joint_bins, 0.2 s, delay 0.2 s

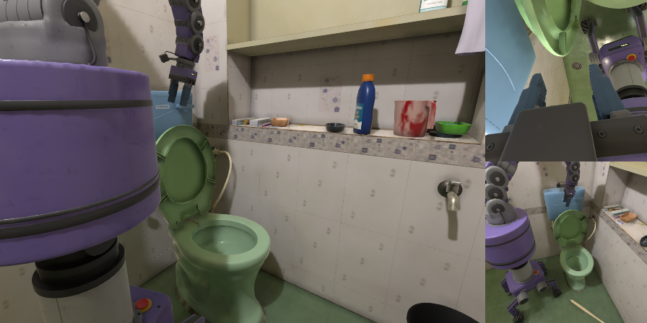R joints 5 14 -4 23 24 19 1, 517 53 922, -13 24 -96, -30 -94 -19, 56. Torso joints 72. Base. Camera -323 -450 930, 93 27 -26, 28 -96 0

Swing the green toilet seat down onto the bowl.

125 130 127 125 130 129 133 152 128 128 128 128
